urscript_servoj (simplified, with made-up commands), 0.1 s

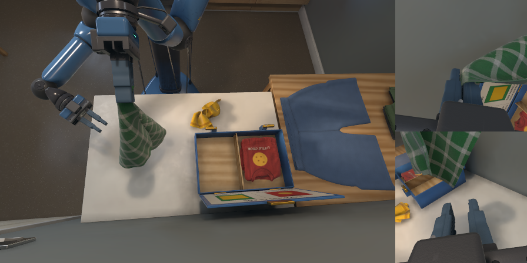R joints 33 -2 89 76 -87 -93, 486 -221 242, 55 80 -24, 82 -57 -1, 22. L joints -41 32 125 -37 -100 -75, 563 -36 601, 88 0 -47, -47 0 -88, 6. Torso joints 832. Base. Camera 751 64 947, -31 9 -95, 6 100 7
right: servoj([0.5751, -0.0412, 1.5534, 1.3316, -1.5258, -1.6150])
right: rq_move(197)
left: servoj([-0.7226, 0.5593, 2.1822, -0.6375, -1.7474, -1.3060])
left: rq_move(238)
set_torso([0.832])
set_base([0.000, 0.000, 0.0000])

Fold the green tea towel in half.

left: rq_move(246)
set_base([0.000, 0.000, -0.0002])
